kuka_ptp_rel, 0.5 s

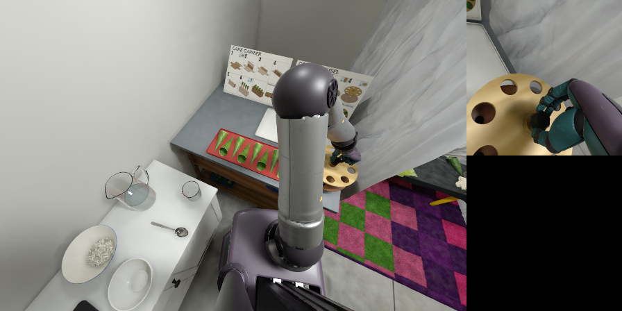R joints -22 36 -57 117 4 17 49, 431 -255 151, 0 1 -100, 24 -97 -1, 24, tips 15 26 124, 24 65 125, 6 66 125, -10 40 61, -21 39 55. Torso joints 709. Base. Head 8 58. Camera 10 163 760, 52 7 -85, 14 -99 0

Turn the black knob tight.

PTP_REL {A1 4.89, A2 18.56, A3 -6.43, A4 -21.89, A5 12.00, A6 45.23, A7 39.58}
GRIP(9.4)
SET_ring({ring_x 0.4, ring_y 1.0, ring_z -3.1})
SET_little({little_x -1.1, little_y 0.9, little_z -2.4})
